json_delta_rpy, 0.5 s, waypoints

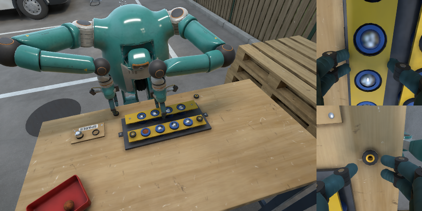R 281 -172 903, 0 0 -100, -100 1 0, 33, tips 0 -26 146, 12 25 146, -12 25 146. L 368 48 901, 0 3 -100, 100 0 0, 52, tips 0 34 146, 12 -35 146, -12 -34 145. Base. Camera 924 -73 1493, -70 14 -70, 24 97 -5

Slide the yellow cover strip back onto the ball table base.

{"right": {"position": {"x": 0.1, "y": -0.4, "z": -0.4}, "rotation": {"roll": -0.7, "pitch": 0.1, "yaw": 0.1}, "grip": 0.27, "thumb": {"thumb_x": 0.0, "thumb_y": 0.0, "thumb_z": -0.1}, "index": {"index_x": 0.0, "index_y": 0.1, "index_z": 1.0}, "middle": {"middle_x": 0.0, "middle_y": 0.4, "middle_z": 0.6}}, "left": {"position": {"x": -1.9, "y": 0.5, "z": -6.0}, "grip": 0.29, "thumb": {"thumb_x": 0.0, "thumb_y": -27.0, "thumb_z": -8.0}, "index": {"index_x": 0.0, "index_y": 21.0, "index_z": -5.0}, "middle": {"middle_x": 0.0, "middle_y": 21.0, "middle_z": -4.0}}, "base": {"forward": -0.7, "left": 0.3, "turn_left": 0.0}}
